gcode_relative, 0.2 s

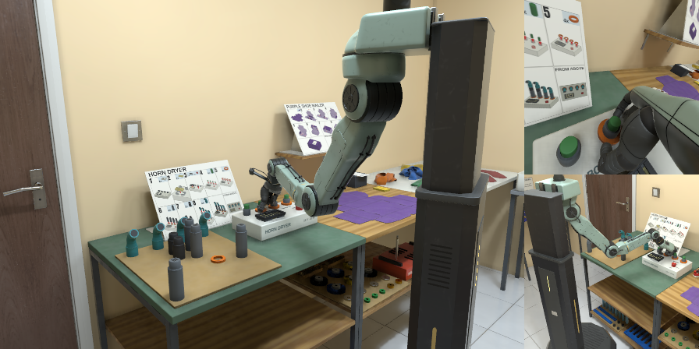R 687 -416 76, 29 16 -94, 39 -92 -4, 34, tips 20 20 136, 21 93 135, 8 53 78, -13 51 69. Base. Camera -232 968 584, 54 -82 -21, -84 -55 -2

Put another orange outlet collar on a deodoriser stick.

G91 G1 X0.3 Y0.4 Z8.8 A0.0 B0.0 C0.0 S34.8
M100 (middle) 0.0 0.0 1.0
M100 (ring) 0.0 -0.6 1.3
